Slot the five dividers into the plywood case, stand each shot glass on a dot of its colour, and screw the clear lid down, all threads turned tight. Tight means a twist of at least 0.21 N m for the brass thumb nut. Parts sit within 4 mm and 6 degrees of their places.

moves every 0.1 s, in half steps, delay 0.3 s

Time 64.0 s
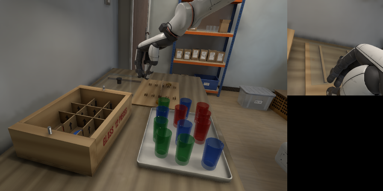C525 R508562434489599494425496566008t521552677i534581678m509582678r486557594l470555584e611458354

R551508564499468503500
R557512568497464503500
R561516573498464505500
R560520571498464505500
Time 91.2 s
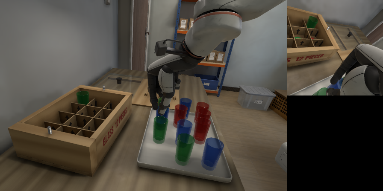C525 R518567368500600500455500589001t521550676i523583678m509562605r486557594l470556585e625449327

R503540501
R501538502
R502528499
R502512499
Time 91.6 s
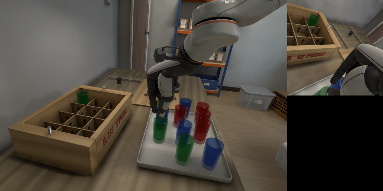C525 R518571368500600500455500589001t521550676i523583678m509562605r486557594l470556585e623449327

hold
hold
hold
hold
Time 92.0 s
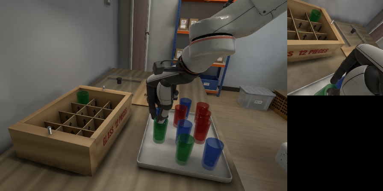C525 R518576368500600500455500589001t521550676i523583678m509562605r486557594l470556585e620450328

R501498502
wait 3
Rt500504500i500495500
hold
Rt500504500i500494500
Rt500504500i501494500
Rt500504500
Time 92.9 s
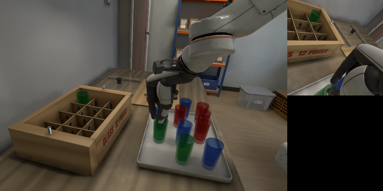C525 R518576368500600500455500589000t521550676i523582678m509562605r486557594l470556585e620450328

Rt500501500i500497499
Rt501506498i501493497m500500498r500500498l501500498
Rt501511496i502488495m500499495r500500496l501500496
Rt502515494i503485494r500500496
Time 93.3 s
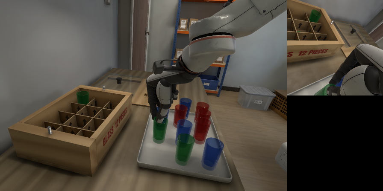C525 R518576368500600500455500589000t521554677i523576679m509562605r486557594l470556585e620450328

Rt502514495m500500495r500500496l501501496
R503486501m500500495r500500496l501501496
R503466501r500500496
R502440499m500500496r500501496l500501497
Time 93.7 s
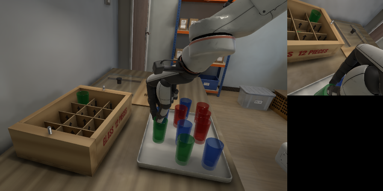C525 R518576368500600500455500589000t521555676i524574678m509561601r486557590l470556582e620450328

R502416499m500500496r500501496l500501497
R497406499
R488404498500498500500m500501496r499501497l500501497
R464424497497494499500
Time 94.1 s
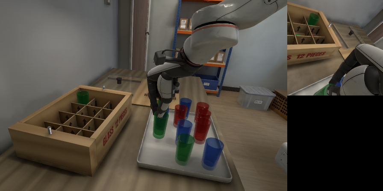C525 R518571368500600500455500589000t522556676i524574678m509561596r486557586l470557578e624449327

R431456495497492497500m500501497r499502498l500501498
R408486496497490497500m500502498r500502498
R401498494497488499500
R403498493497488499500r500502499
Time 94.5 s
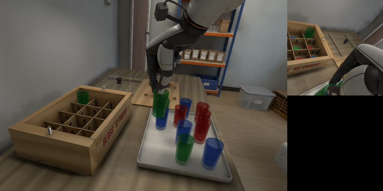C525 R516551368499600500454499589000t522556676i524574678m509562591r486558582l470558574e630448326

R405496493498488501500
R403498493498488501500
R405498493496488501500
R418504494497490503500
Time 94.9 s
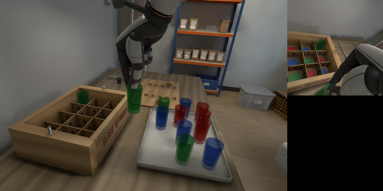C525 R493548367503600498446503584000t522556676i524574678m509564589r486560580l469559573e612452329

R443514497500492504500
R469516497
R489508500
R500498500499500503500
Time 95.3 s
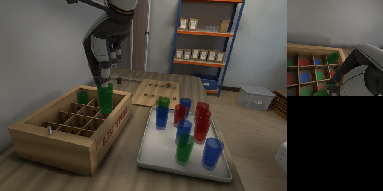C525 R473549365504600496439506579000t522556676i524574678m509564589r486561580l469559573e595461331

R503496501
hold
R500512500501500502500
R500532500503500503500
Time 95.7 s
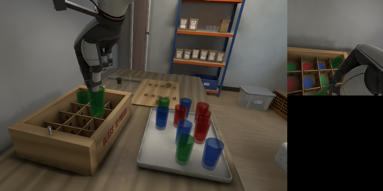C525 R469551365504600496438505578000t522556676i524574678m509564589r486561580l469559573e592463331

R500554500505500502500
R500566500
R502570499
R503562501
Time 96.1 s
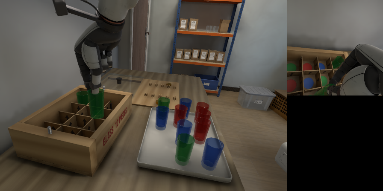C525 R468555365503600497438504578000t522556676i524574678m509564589r486561580l469559573e591463331

R503546501
R503534501t503514495
R502518499
hold
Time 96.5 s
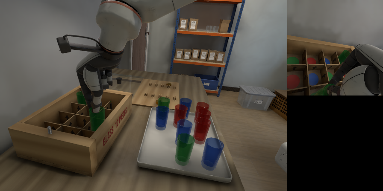C525 R468568365502600498438503578000t522556676i524574678m509564589r486561580l469559573e587466331

hold
hold
Rt502511497i501490497
R503500501t500504499i500497499
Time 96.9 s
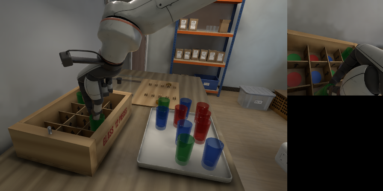C525 R468575365502600498438503578000t522556676i524574678m509564589r486561580l469559573e586467331

Rt500499500i500501500
Rt500499500
Rt500498500i500502500
Rt500498500i500502500
Rt501497500i500503500
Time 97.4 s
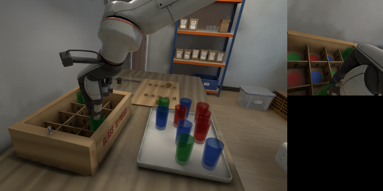C525 R468574365502600498438503578000t522555676i524575678m509564589r486561580l469559573e586467332

hold
Rt500499500i499504500m500498504r500498503l500499502
Rt499501500m500499505r500496505l501496504
R502494499t499501500m500498511r500497509l501497507
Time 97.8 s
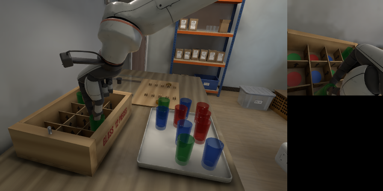C525 R468575365502600498438503578000t522552676i524577678m509564589r486561580l469559573e586467332

R502470499m500500507r500500506l501499504
R505444502i499501500m500500504r500500504l501500503
R526432511500502500500t500499500m500500503r500500503l500500502
R553438520500506500500t500498500i499502500l500500502
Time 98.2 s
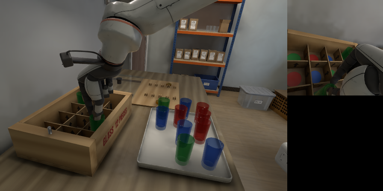C525 R468575365502600498438503578000t521551676i523581678m509563595r486557585l469555577e586467332

R579460531500510500500i500501500m499500503r500500503l500500503
R595486540500510500500m499500503r500500503
R601500542502512499500m500500503l501500503
R602500541502512499500
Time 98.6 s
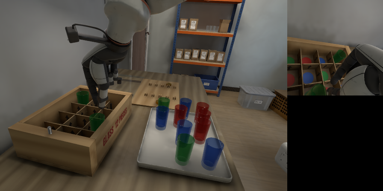C525 R474562367501600498439502579000t521551676i522582678m509562601r486558590l469556581e594462331

R602500541502512499500
R602502541502512499500m500500501
R602504541502512499500
R597510539501512497500
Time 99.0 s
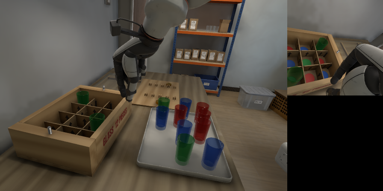C525 R495560376500600499446501584001t521550676i523583678m509562605r486558593l470555584e610453331

R567526527501508497500
R534540515
R512530504
hold
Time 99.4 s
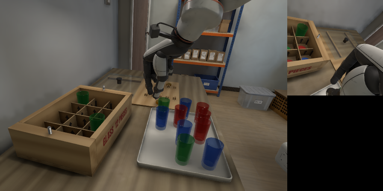C525 R514561384499600500453500588001t521550676i523583678m509562605r486558593l470556585e625449330

R502498499
hold
R500502500
R502518499
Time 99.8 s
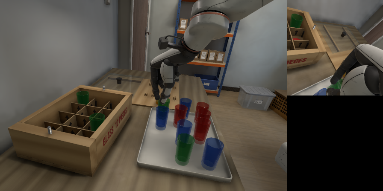C525 R521567387500600500455500589001t521550676i523583678m509562605r486558593l470556585e625449330

R504536499
R504542500
R503536501
R502520499
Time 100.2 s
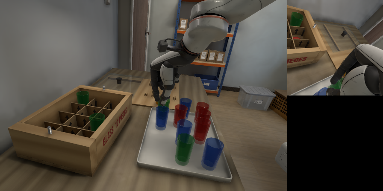C525 R521568387500600500455500589001t521550676i523583678m509562605r486558593l470556585e624449331

hold
hold
hold
Rt500502500i500497500
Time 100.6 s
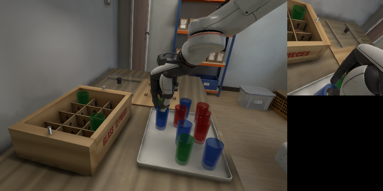C525 R522576386500600500455500589001t521550676i523583678m509562605r486558593l470556585e620450332

Rt500504500i500495500
hold
Rt500504500i501495500
Rt500503500i501495500
Rt500504500i501495500
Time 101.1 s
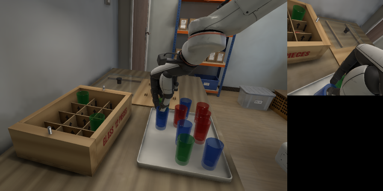C525 R522576386500600500455500589000t521551676i523581678m509562605r486558593l470556585e620450332

Rt500502499i500496498m500500499
Rt501508497i501491496m500500496r500500497l500500497
Rt501514495i502487494m500499495r500500496l501500496
Ri502487495m500500495r500500496
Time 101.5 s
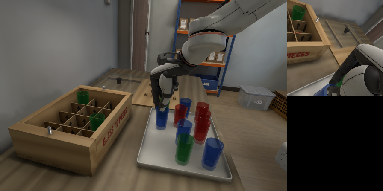C525 R522576386500600500455500589000t521554677i523576679m509562605r486558593l470556585e620450332

R500494500i502487495m500500495r500500496l501501496
R500472500m500500496r499500496
R502446499m500500496r499500496l501501497
R504418499m500500496r500501496l500501497
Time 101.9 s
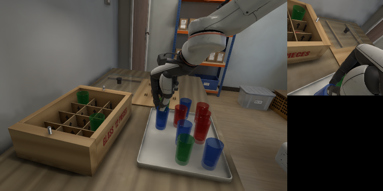C525 R522576386500600500455500589000t521555676i523575678m509562600r486557589l470556581e620450332

R499402498
R483402490499496498500t502513495m500500496r500501496l500501497
R464418475497492499500
R440450457497486499500m500501496r499501497l500501497
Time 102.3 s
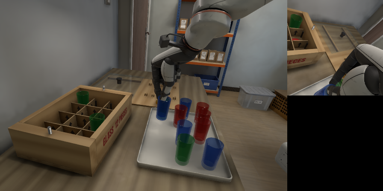C525 R522563386499600500455499589000t521555676i523575678m509562594r486558584l470557576e626449330

R420480446499480498500
R409498439499478496500t502513496m500502498r499502498l500501499
R409500439497480499500
R412498440496480501500
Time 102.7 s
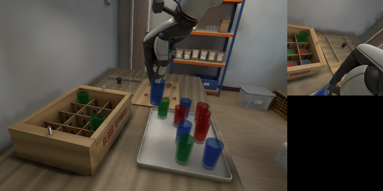C525 R514548381500600500450500587000t521555676i523575678m509563591r486558581l469558574e628448328

R412498440496478501500
R412498440496478501500
R411500438496478501500
R411498438496478501500
